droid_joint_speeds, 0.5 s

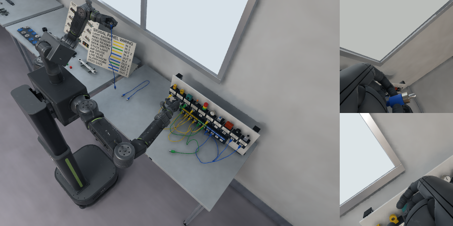R joints 92 102 -98 113 129 -8 38, 507 -397 391, 56 79 -26, 82 -57 1, 14, tips 14 21 90, 14 58 92, 5 36 63, -9 34 55, -18 33 50. L joints 76 33 -23 106 101 -68 92, 449 54 658, -35 -93 -5, -92 34 17, 2, tips 13 -29 89, 15 -51 91, 6 -38 53, -8 -36 46, -18 -36 42. Torso joints 801. Base. Camera -231 -878 1390, 51 33 -79, 67 -74 13

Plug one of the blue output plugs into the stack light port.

[-0.04, 0.00, 0.04, 0.01, -0.03, 0.01, 0.04, 0.82, 0.000, 0.000, 0.000, 0.000, 0.000, 0.000, 0.000, 0.000, 0.000, 0.000, 0.000, 0.000, 0.000, 0.000, 0.000, 0.00, 0.01, 0.01, 0.00, 0.01, 0.00, -0.01, 1.00, 0.000, 0.000, 0.000, 0.000, 0.000, 0.000, 0.000, 0.000, 0.000, 0.000, 0.000, 0.000, 0.000, 0.000, 0.000, 0.000, 0.004, -0.172, 0.005]
